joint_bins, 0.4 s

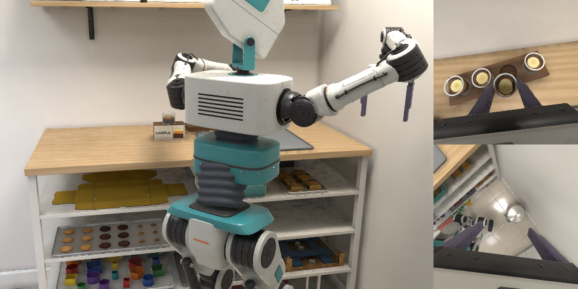R joints 2 119 19 108 124 -98 25, 340 -399 234, 0 0 -100, 0 -100 0, 128. L joints 108 38 -121 62 -97 69 74, 671 435 77, 34 36 -87, 74 -68 0, 59. Torso joints 316. Base. Camera -1274 -777 560, 81 53 -27, 55 -84 1

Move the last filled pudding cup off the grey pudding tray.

128 128 128 128 128 128 128 255 109 109 137 69 140 119 87 101 128 128 128 128
